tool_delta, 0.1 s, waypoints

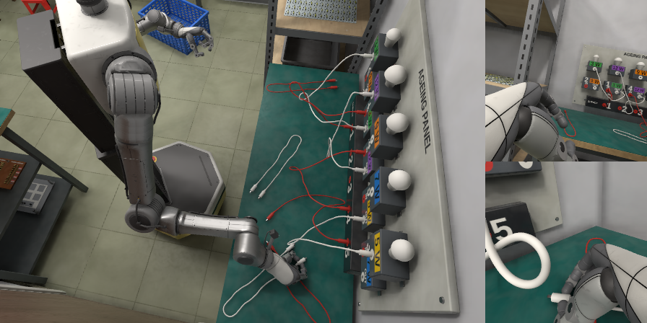R 174 1064 140, 58 75 32, 49 -1 -87, 3, tips 17 34 121, 19 59 124, 7 47 80, -11 43 71. L -174 928 981, 48 52 -71, -86 43 -27, 11, tips 17 -32 122, 18 -70 124, 7 -47 80, -11 -44 71. Base. Camera 1868, -2 90 45, 100 2 0

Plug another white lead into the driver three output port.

R499500501501500501497t505536482i508469473m500500496r500500497 L501500500500500500501t500501500i500500499m500500499r500500500 B500500500
